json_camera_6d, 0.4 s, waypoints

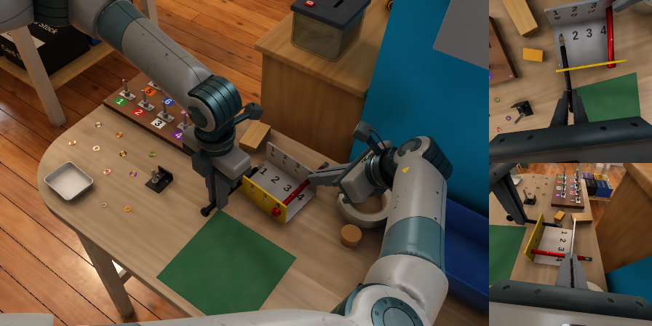R 148 30 941, -50 11 86, 68 -56 47, 4. L -52 72 921, -1 64 77, 73 53 -43, 10. Camera 799, 1 -64 -77
{"right": {"position": [0.148, 0.030, 0.941], "rotation": [-0.535, -0.819, -0.208, 0.681, -0.563, 0.467], "gripper": 0.004}, "left": {"position": [-0.052, 0.072, 0.921], "rotation": [0.686, -0.555, 0.471, 0.727, 0.535, -0.430], "gripper": 0.010}}

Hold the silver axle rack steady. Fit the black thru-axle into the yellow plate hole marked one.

{"right": {"position": [0.148, 0.030, 0.941], "rotation": [-0.529, -0.822, -0.211, 0.683, -0.560, 0.469], "gripper": 0.000}, "left": {"position": [-0.031, 0.056, 0.935], "rotation": [0.689, -0.556, 0.465, 0.725, 0.536, -0.433], "gripper": 0.000}}
